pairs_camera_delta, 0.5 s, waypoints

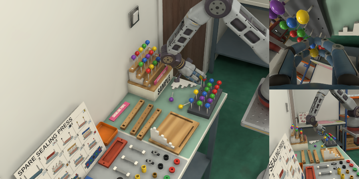R 341 -54 1850, 71 48 52, -48 -21 85, 0, tips 19 -7 146, 18 7 145, -18 19 146, -18 -19 146. Base. Camera 1350, -7 -73 -68

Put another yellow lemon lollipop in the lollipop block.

position x=+4 y=+10 z=+6 rotation rx=+3.3 ry=+4.4 rz=+5.0 thumb thumb_x=+0 thumb_y=+1 thumb_z=-1 index index_x=+0 index_y=-3 index_z=-1 middle middle_x=+0 middle_y=-5 middle_z=-2 ring ring_x=+0 ring_y=+5 ring_z=-2 | base forward=+0 left=+0 turn_left=+0.0
